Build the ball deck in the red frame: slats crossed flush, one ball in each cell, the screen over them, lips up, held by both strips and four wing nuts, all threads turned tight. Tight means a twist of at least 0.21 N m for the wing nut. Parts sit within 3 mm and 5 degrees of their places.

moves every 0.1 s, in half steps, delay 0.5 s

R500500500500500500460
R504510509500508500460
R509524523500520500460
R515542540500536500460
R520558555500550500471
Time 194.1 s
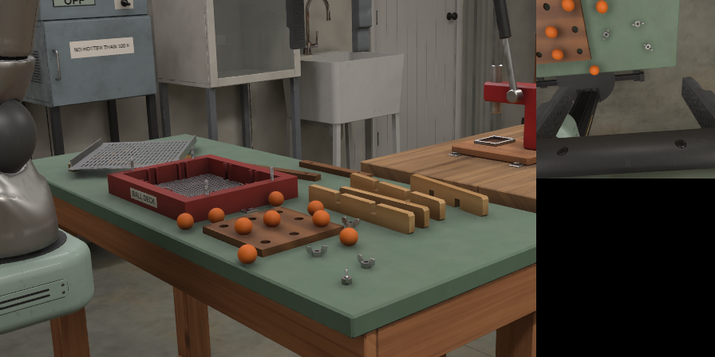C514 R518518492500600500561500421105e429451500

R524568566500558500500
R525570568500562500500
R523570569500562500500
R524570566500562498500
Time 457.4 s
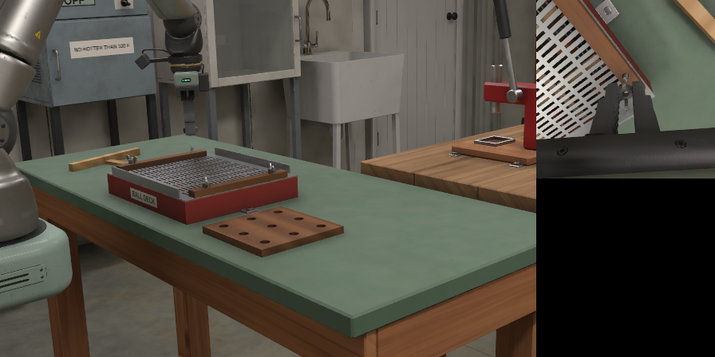C514 R457570633500600500490500600013e426465562

R500512500
R500512500
R500510500
R500510500
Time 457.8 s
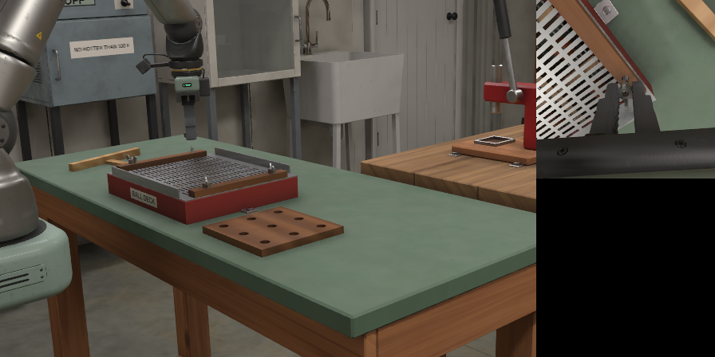C514 R457572633500600500490501600013e427466563

R500512500
R500512500
R500510500
hold
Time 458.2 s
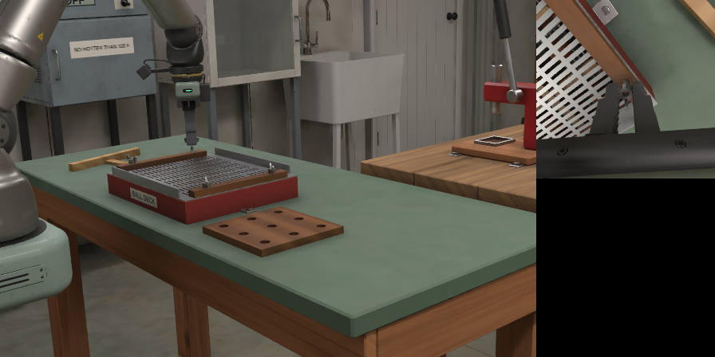C514 R457575633500600500490500600013e428467563

R500504500
hold
hold
R500504500500548502500
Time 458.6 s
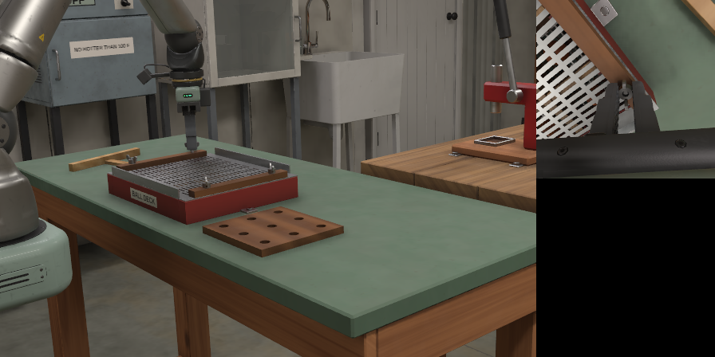C514 R457577633500600499490501600013e428467564

R500504500500598500500
R500504500500616500500
R500504500500618500500
R500504500500618500500
R500506500500618500500
R500506500500618500500e466502522
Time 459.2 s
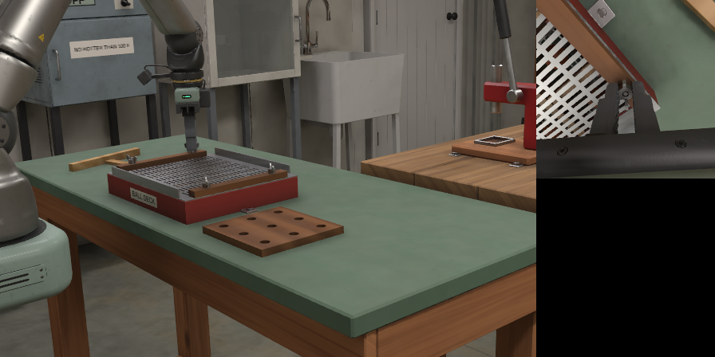C514 R457577633500600500515500599013e426467566

R500506500500618500500
R500506500498618500500
R500506500498618500500
R500506500500620500500
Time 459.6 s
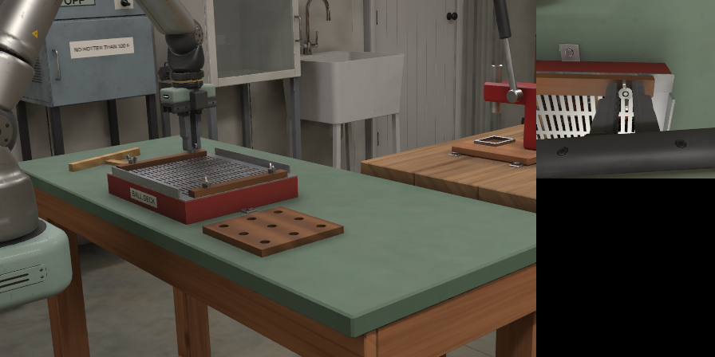C514 R457577633500600500586500552013e420466569

R500506500500618500500
R500506500500618500500
R500506500500618500500
R500506500498618500500
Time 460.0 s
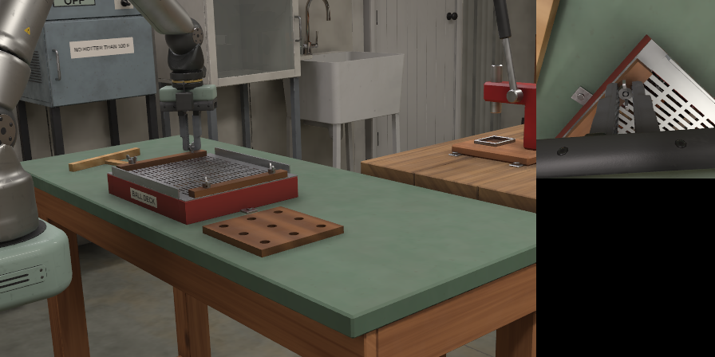C514 R457577633500600500594500466013e414467573

R500506500498618500500e465514526
R500506500500618500500
R500506500500618500500
R500506500500618500500
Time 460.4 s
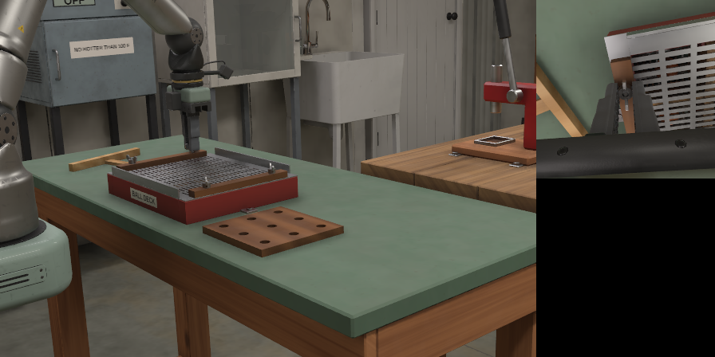C514 R457577633500600500533500406013e408468576

R500506500500618498500
R500506500498618498500
R500508500500618500500
R500508500500618500500e463526530
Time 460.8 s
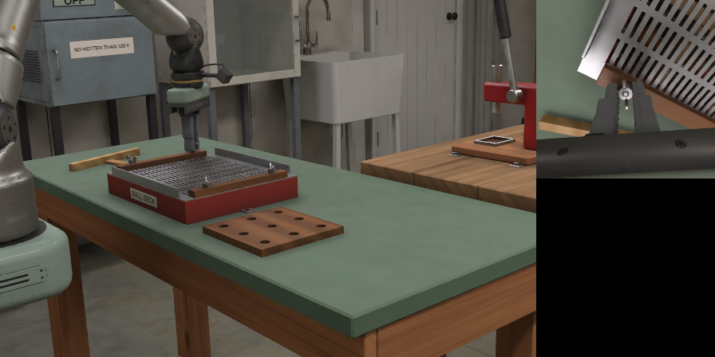C514 R457577633499600500439500421013e401470581

R500508500500610500500
R500506500498570498500
hold
R500506500500504500500
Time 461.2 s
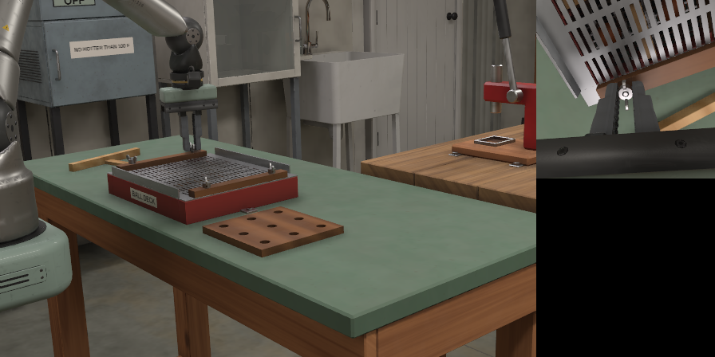C514 R457577633500600500400500497013e394474586

hold
R500500500
hold
hold
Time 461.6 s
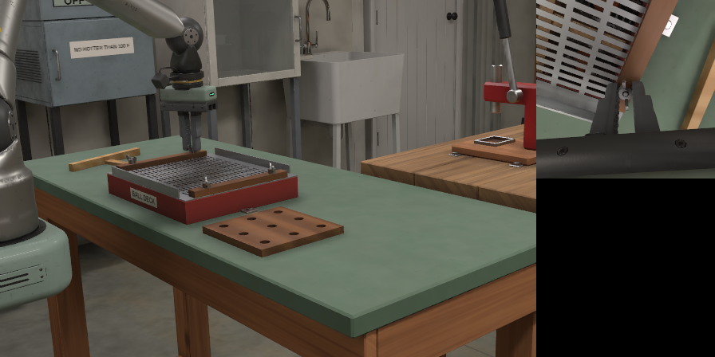C514 R457577633500600500412500548013e389477589

hold
R500500500500500500525
hold
hold
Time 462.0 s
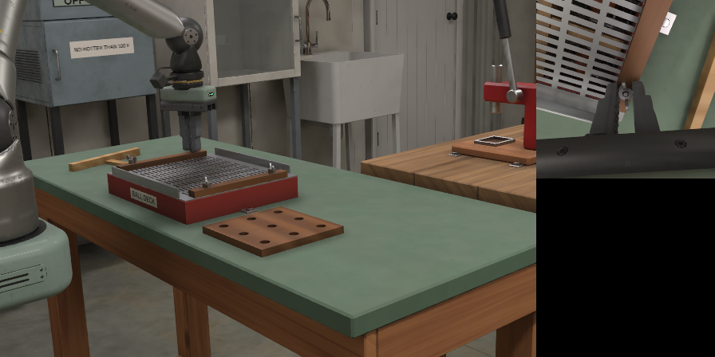C514 R457577633500600500412500548013e389477589

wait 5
R500500500500496500500
R500504500500460500500
R500506500500414500500
R500504500500390500500
R500500500500384500500
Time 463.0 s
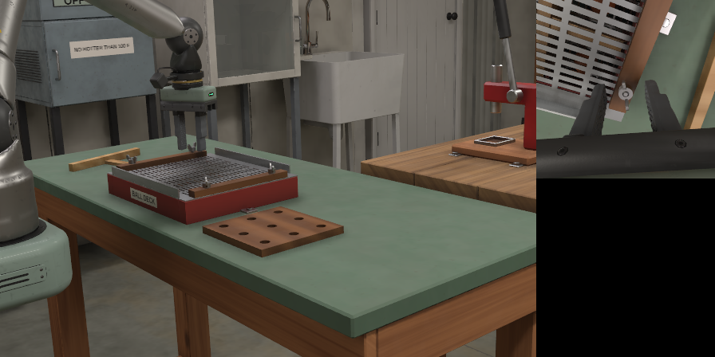C514 R457577633500600500412500548038e389477589

R500500500500382500500
R500500500500382500500
R500500500500382500500
R500500500500382502500
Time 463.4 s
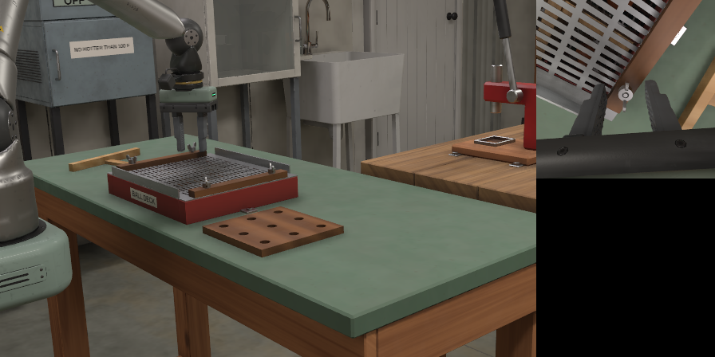C514 R457578633500600500400500507038e394474586

R500498500500382502500e527490482
R500498500500384500500
R500500500500382500500
R502500500500382500500
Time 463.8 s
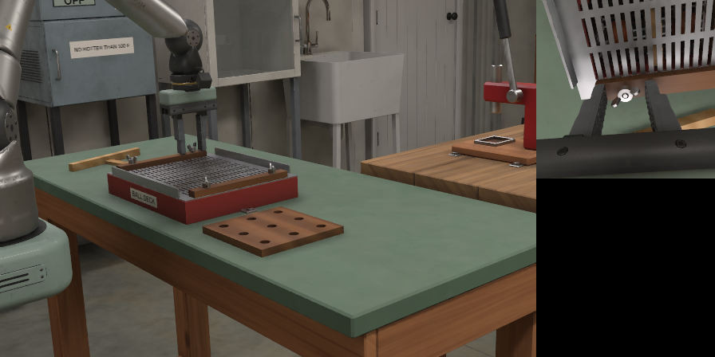C514 R457578633500600500432500426038e401470581

R500500500500382500500
R498500500500384500500
R500500500500384500500
R500500498500382500500
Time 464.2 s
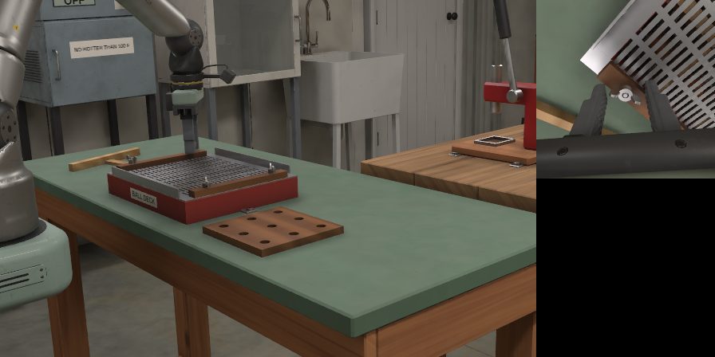C514 R457578633500600500526500404038e408468577

R500500498500382500500
R500500500500382500500
R500500500500382500500e524500489
R500500500500382500500
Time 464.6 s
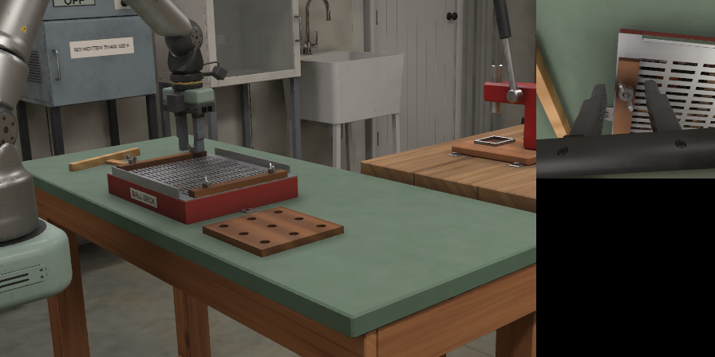C514 R457578633500600500587500450038e414467573

R500500500500382500500
R500500500500384500500
R500500500500384500500
R500500500500382500500
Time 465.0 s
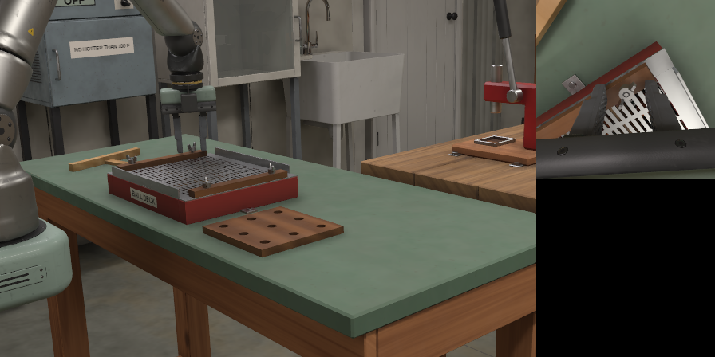C514 R457578633500600500593500537038e420466569

R500500500500382500500
R500500500500382500500
R500500500500382500500e526508486
R500500500500386502500
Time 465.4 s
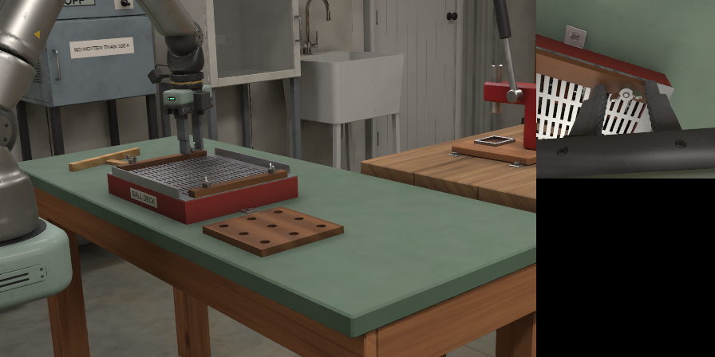C514 R457578633500600500529500596038e427467565

R498500500500424502500
R502500500500470500500
hold
hold
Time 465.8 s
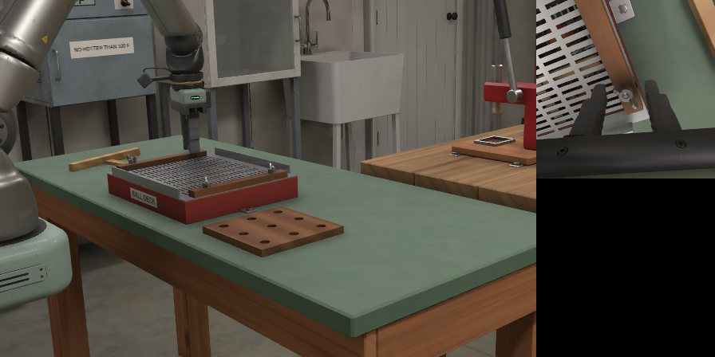C514 R457578633500600500443500582038e433468562

R500500500500502500462
hold
hold
hold
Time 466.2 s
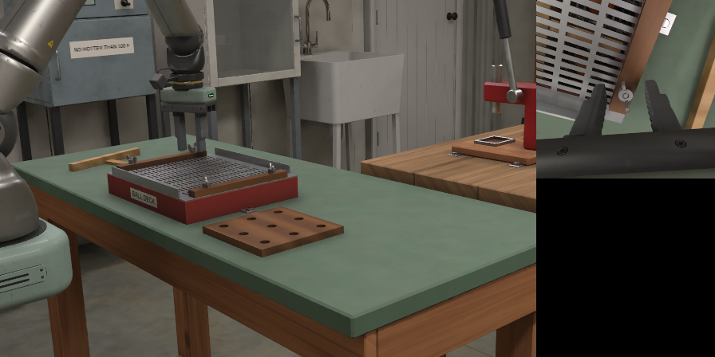C514 R457578633500600500412500548038e436469560

R498500500500518500500
R498500500500564500500
R498500500500602500500
R500500500500616500500
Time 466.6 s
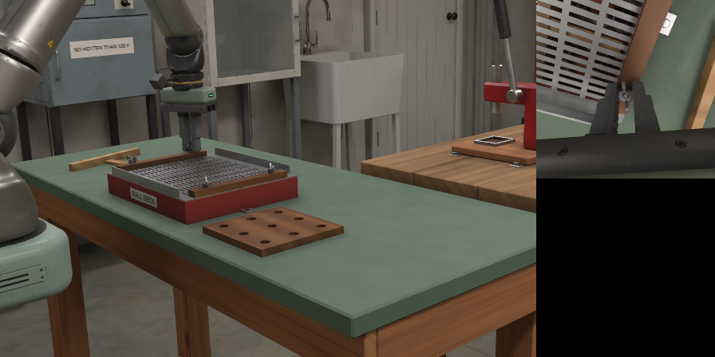C514 R457578633500600500413500549013e436469560

R500500500500618500500
R500500500500618500500
R500500500500618500500
R500500498500618500500
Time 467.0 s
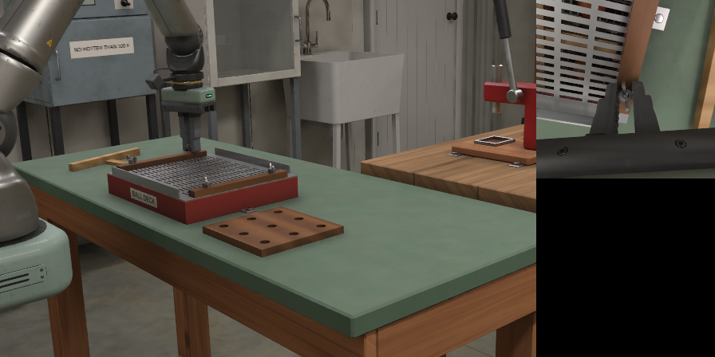C514 R457578633500600500433500574013e433468562

R500500498500618500500e465496520
R500500498498618500500
R500500498498618500500
R500500498498618500500
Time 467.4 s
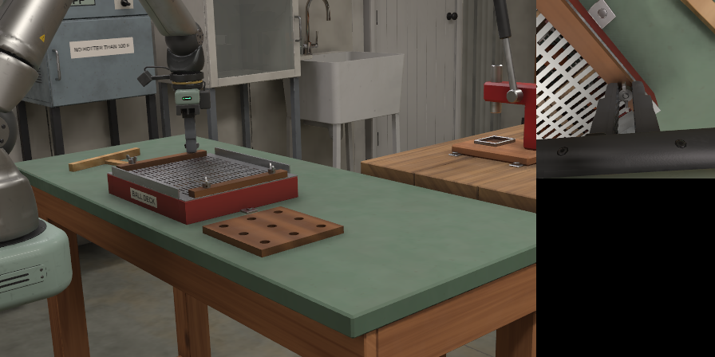C514 R457578633500600500516500599013e426467565

R500500498498618500500
R499500496498618500500
R497500497498618500500
R497500497498618500500
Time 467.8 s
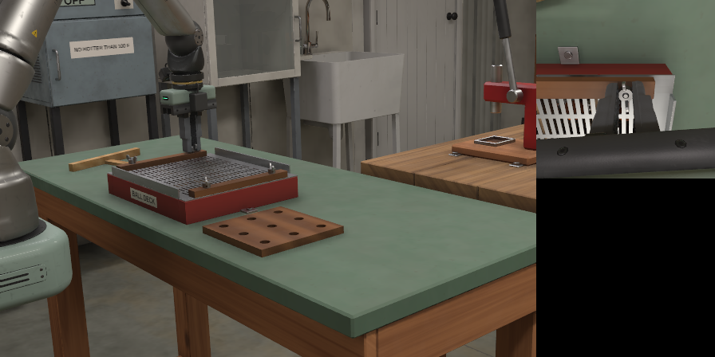C514 R457578633500600500587500549013e420467569

R497500497498618500500
R497500497500616500500e466508522
R498500498500616500500
R498500498498618502500
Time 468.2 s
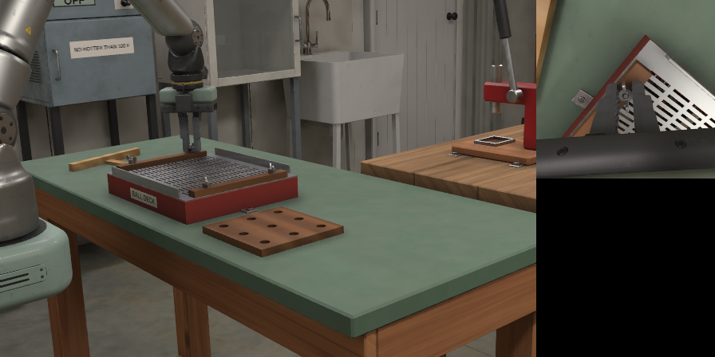C514 R457578633500600500593500462013e414467573

R498500498500618502500
R498500498500618500500
R498500498498618500500
R498502498498618500500
